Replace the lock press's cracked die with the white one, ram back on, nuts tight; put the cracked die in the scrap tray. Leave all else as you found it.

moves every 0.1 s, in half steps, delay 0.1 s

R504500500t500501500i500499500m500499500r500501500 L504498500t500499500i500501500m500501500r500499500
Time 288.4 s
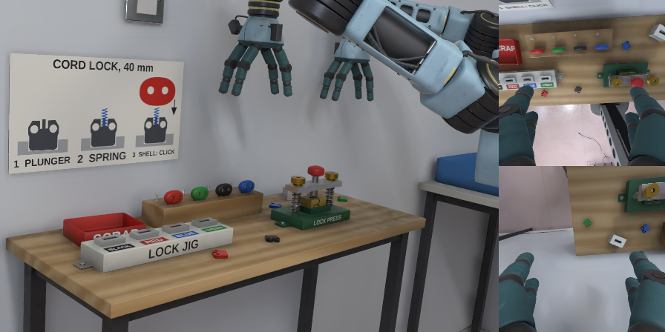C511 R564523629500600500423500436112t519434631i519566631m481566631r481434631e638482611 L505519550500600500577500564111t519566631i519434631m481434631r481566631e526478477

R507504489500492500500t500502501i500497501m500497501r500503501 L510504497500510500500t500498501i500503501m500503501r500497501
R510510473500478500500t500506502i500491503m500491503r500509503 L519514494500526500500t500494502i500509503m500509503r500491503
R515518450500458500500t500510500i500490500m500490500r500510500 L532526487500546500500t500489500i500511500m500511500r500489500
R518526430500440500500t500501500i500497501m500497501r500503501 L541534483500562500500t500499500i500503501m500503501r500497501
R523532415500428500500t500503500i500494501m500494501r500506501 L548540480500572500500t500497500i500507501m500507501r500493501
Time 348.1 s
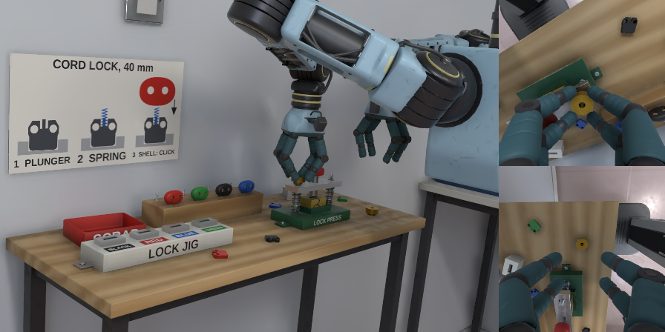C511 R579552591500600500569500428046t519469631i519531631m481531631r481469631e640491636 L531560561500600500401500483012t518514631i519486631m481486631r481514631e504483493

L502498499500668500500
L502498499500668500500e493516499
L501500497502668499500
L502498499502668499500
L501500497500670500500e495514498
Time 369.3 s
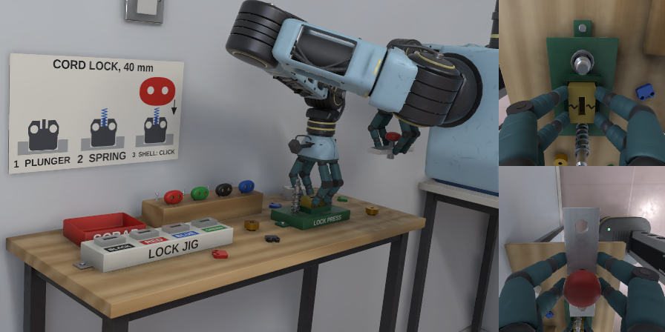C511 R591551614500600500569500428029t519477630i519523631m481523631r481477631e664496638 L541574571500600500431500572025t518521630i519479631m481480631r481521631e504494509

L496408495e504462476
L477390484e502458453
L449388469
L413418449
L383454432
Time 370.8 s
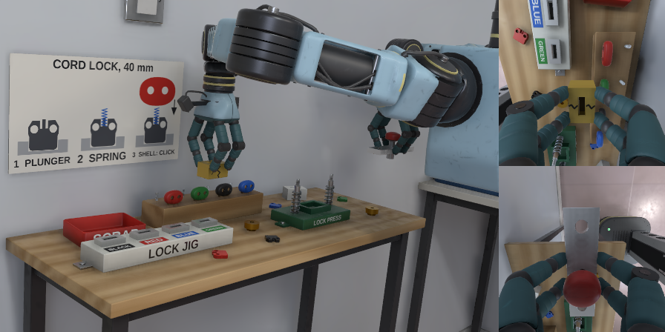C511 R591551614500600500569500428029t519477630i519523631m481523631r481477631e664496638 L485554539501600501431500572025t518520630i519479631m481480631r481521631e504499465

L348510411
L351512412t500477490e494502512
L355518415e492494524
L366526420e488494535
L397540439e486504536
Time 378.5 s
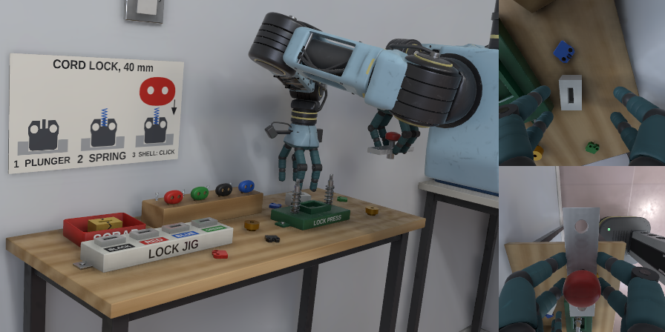C511 R591551614500600500569500428029t519477630i519523631m481523631r481477631e664497638 L536573601500600500466500594075t518546631i519454631m481454631r481546631e514497530

hold
hold
L501506497
L499518498
L499530498
L498538496
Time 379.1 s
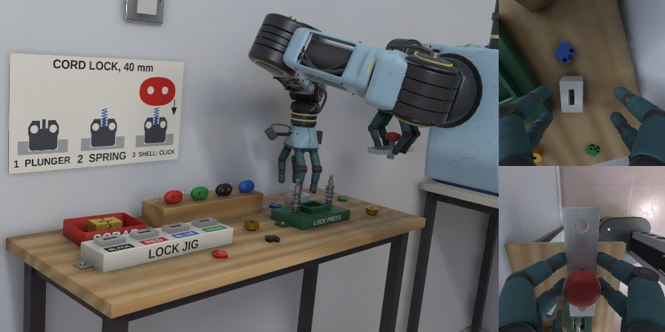C511 R591551614500600500569500428029t519477630i519523631m481523631r481477631e664497638 L536575601500600500466500594075t518546631i519454631m481454631r481546631e514498531

L500532496
hold
hold
L501502497
hold
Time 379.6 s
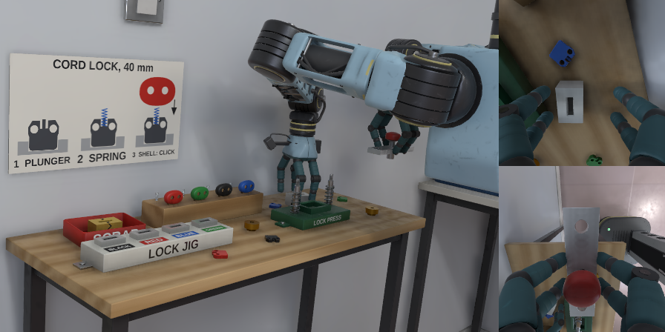C511 R591551614500600500569500428029t519477630i519523631m481523631r481477631e664497638 L535580601500600500466500594075t518546631i519454631m481454631r481546631e514500531

hold
hold
hold
L498498496
L497498495
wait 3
Lt500498500i500501500m500501500r500499500
Lt500494500i500505500m500504500r500495500
hold
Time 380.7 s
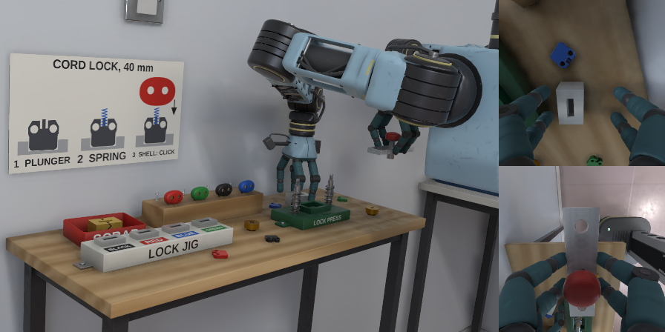C511 R591551614500600500569500428029t519477630i519523631m481523631r481477631e664497638 L535580601500600500466500594074t518545631i519454631m481454631r481546631e514500531

Lt500495500i500505500m500504500r500495500
Li500504500m500505500r500495500
Lt500497500i500505500r500495500
Lt500489499i500517498m500516498r500483498
Lt500495500i500505500m500505500r500495500
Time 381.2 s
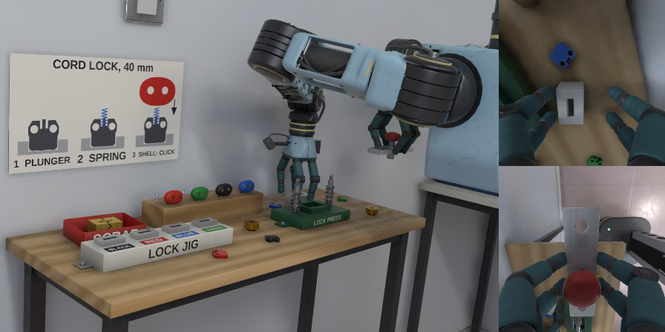C511 R591551614500600500569500428029t519477630i519523631m481523631r481477631e664497638 L535580601500600500466500594059t518538631i519462631m481461631r481538631e514500531

Lt500496500i500504500m500505500r500496500
Lt500495500i500506500m500507500r500494500
Lt500489498i500516497m500516497r500484497
L501500497t500496500i500505500m500505500r500495500
L501502497t500497501i500503501m500504501r500497501
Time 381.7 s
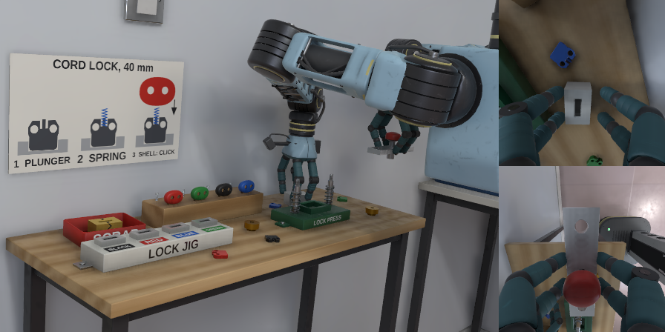C511 R591551614500600500569500428029t519477630i519523631m481523631r481477631e664497638 L535580601500600500466500594032t518525630i519477630m481476630r481523630e514500531

Lt500498501i500497501m500498501r500503501
Lt500496501i500498501
Lt500496500
Lt500495500m500499500
Lt500495500
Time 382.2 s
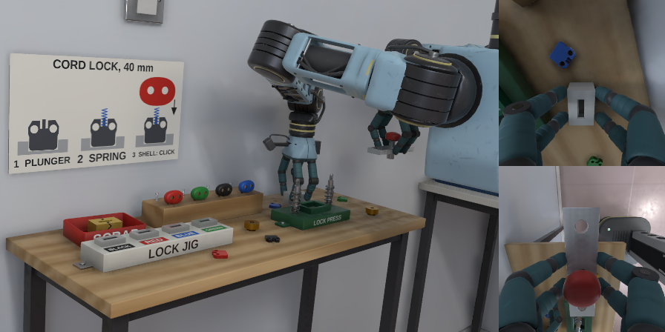C511 R591551614500600500569500428029t519477630i519523631m481523631r481477631e664497638 L535580601500600500466500594030t518522631i519475631m481475631r481525631e514500531

Lt500494498i500512497m500511497r500489497
Lt500485494i500528490m500526491r500475491
L501486497t500477488i500540479m500537481r500464482
L501466497t500476488m500536481r500466482
L499434498500496500500
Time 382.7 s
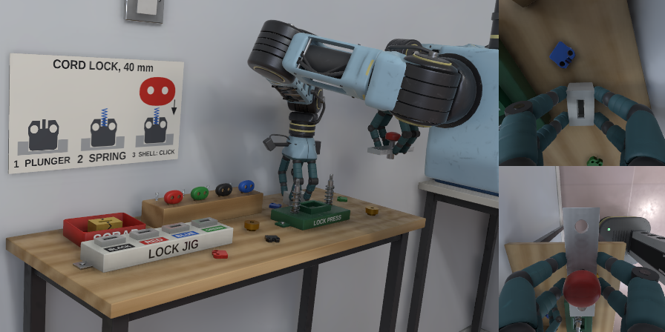C511 R591551614500600500569500428029t519477630i519523631m481523631r481477631e664497638 L535580601500600500466500594025t518519630i519477631m481479630r481521630e514500531

L501402497500488500500
L504380485500476500500r500467483
L507372463500466500500
L514390429500460500500
L520420393500460500500
